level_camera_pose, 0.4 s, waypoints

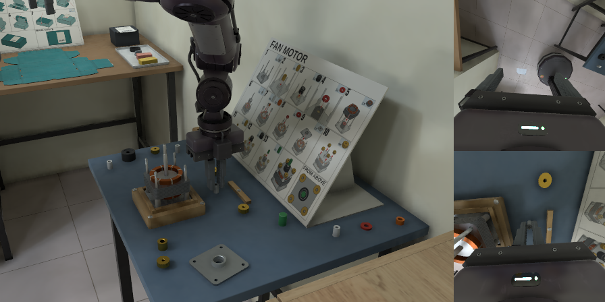R -23 515 857, 0 100 0, 90 0 44, 11. L -517 236 1341, 0 100 0, 66 0 -75, 110. Base. Camera 546, 0 46 89, 100 0 0
R494629464500600500590500544011 L371559585500600500566500425110 B500500500

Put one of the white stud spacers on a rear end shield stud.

R486607464500600500590500544000
